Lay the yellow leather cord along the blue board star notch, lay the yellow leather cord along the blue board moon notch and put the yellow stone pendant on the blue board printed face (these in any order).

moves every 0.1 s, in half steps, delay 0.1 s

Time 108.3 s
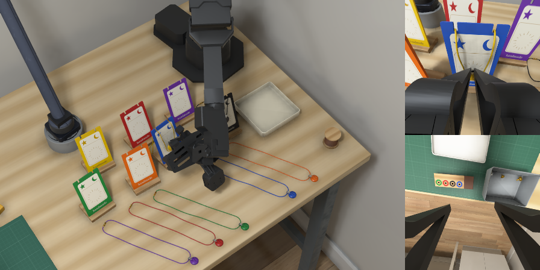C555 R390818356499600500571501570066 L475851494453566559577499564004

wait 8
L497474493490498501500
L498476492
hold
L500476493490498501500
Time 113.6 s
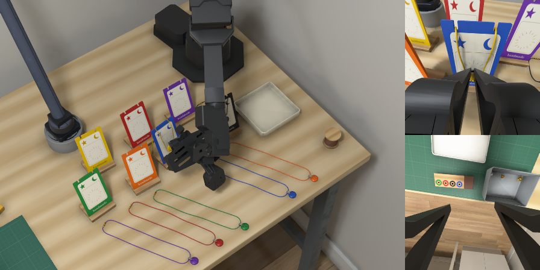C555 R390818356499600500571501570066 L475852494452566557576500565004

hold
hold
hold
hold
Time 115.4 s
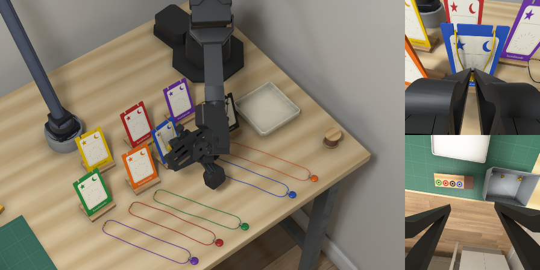C555 R390818356499600500571501570066 L475851494452567557576500565004

L501470491
L501472491
L502474489488498500500
L502476489
hold
L502476492491498499500
L501478494491498499500
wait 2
L501478494
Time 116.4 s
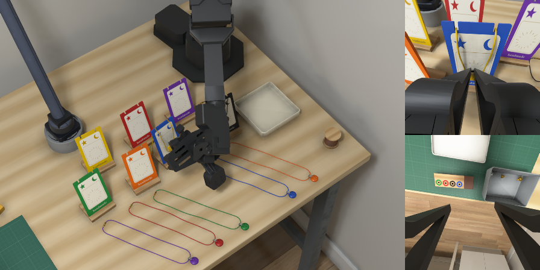C555 R390818356499600500571501570066 L475852494452567556576500565004

hold
hold
L500476496
hold
hold
L499476497
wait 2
L500474496493500500500
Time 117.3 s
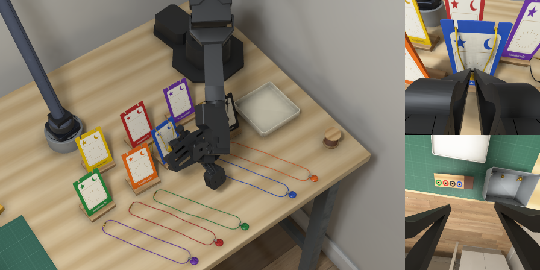C555 R390818356499600500571501570066 L475852494451567556576500566004

hold
hold
hold
hold
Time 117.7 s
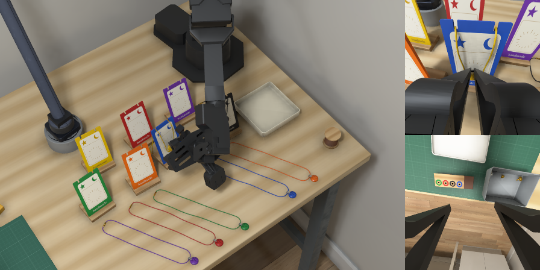C555 R390818356499600500571501570066 L475852494451567556576500566004

L500472496
L499472497
hold
hold
L500470500
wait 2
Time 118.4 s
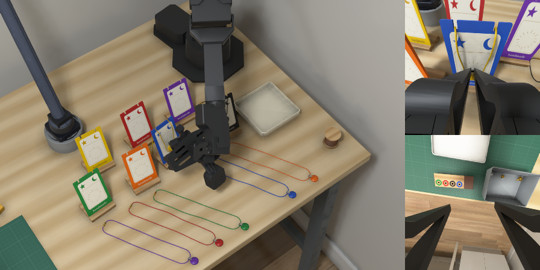C555 R390818356499600500571501570066 L475852494451567556576500566004

hold
hold
hold
L500470496
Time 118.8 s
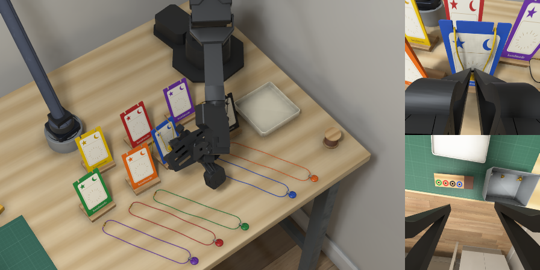C555 R390818356499600500571501570066 L475852494451567556576500566004

hold
hold
L500468496
hold
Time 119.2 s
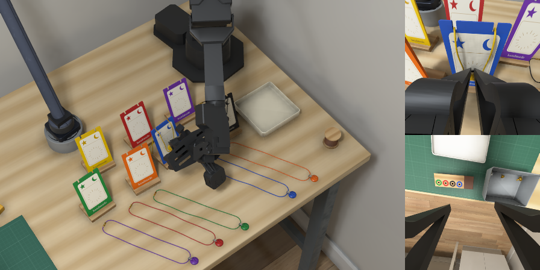C555 R390818356499600500571501570066 L475852494451567556576500566004

hold
hold
hold
hold
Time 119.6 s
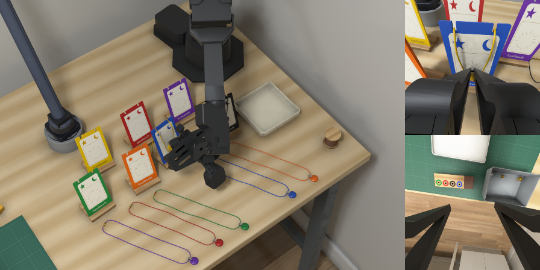C555 R390818356499600500571501570066 L475852495451567556576500565004

hold
L499470495491500499510
L499470495491500499509
hold
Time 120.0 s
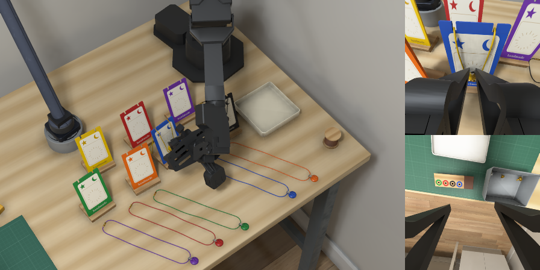C555 R390818356499600500571501570066 L475852495451567556576500566013

hold
hold
hold
hold
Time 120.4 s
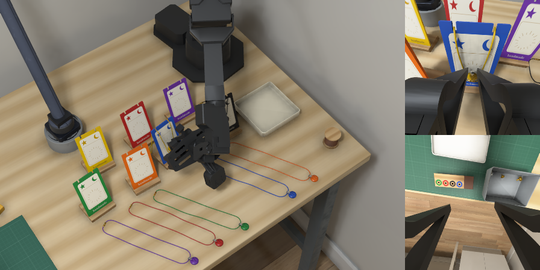C555 R390818356499600500571501570066 L475852495452567556576500566013

hold
hold
hold
hold
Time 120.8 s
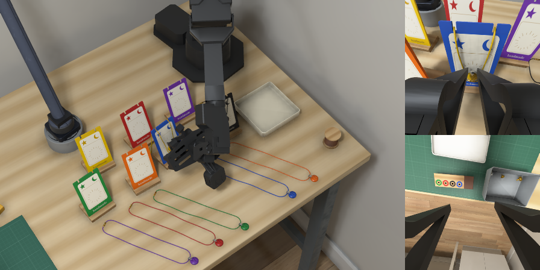C555 R390818356499600500571501570066 L475852495452567556576500566013

L502478489493500500500
L505484484496500500500
L510480480
L516476477
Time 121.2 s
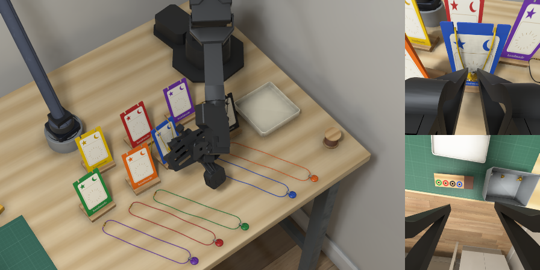C555 R390818356499600500571501570066 L476850493452568556576500565013

L522480476497500501500
L525486473
L527500470
L529512466
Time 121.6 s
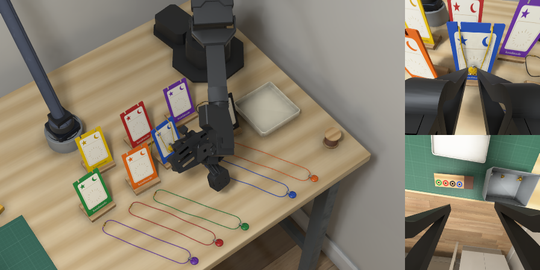C555 R390818356499600500571501570066 L479850490452568556576500565013

L526516472
L523514477
hold
L509500489
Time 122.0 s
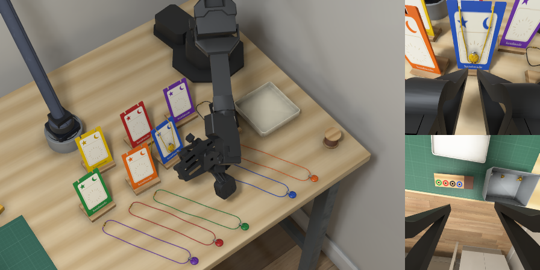C555 R390818356499600500571501570066 L482853487452567556576500565013

hold
hold
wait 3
L507488488496500500540
L512484479495500497540
